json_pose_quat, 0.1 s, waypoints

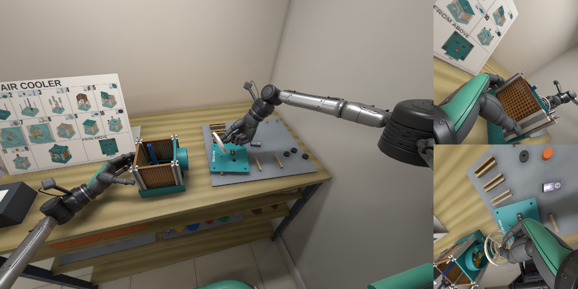R 544 -157 126, -21 92 -34, 27 -28 -92, 5, tips 16 34 124, 15 63 126, 7 45 62, -10 42 56, -22 41 51. L 520 163 84, -1 -100 0, -100 1 0, 96, tips 15 14 122, 22 -107 123, 4 -108 125, -13 -108 121, -28 -105 102. Base. Head -14 41. Camera 108 -20 550, 69 -18 -70, -23 -97 1
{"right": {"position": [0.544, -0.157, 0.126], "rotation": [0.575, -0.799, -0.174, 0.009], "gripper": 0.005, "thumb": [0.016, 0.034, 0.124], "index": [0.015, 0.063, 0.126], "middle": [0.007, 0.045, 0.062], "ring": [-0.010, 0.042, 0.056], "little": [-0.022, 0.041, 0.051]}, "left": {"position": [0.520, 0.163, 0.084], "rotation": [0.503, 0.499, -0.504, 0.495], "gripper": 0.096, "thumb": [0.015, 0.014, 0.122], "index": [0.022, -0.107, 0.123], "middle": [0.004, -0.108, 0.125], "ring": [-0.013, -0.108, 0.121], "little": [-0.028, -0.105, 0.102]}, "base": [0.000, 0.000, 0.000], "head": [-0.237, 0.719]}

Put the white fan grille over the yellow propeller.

{"right": {"position": [0.521, -0.071, 0.114], "rotation": [0.691, -0.722, -0.016, 0.009], "gripper": 0.000, "thumb": [0.016, 0.045, 0.122], "index": [0.017, 0.051, 0.122], "middle": [0.007, 0.044, 0.063], "ring": [-0.010, 0.043, 0.055], "little": [-0.021, 0.041, 0.051]}, "left": {"rotation": [0.500, 0.496, -0.508, 0.497], "thumb": [0.015, 0.014, 0.123], "index": [0.022, -0.107, 0.124], "middle": [0.004, -0.107, 0.125]}, "base": [0.001, 0.000, 0.000], "head": [-0.218, 0.715]}
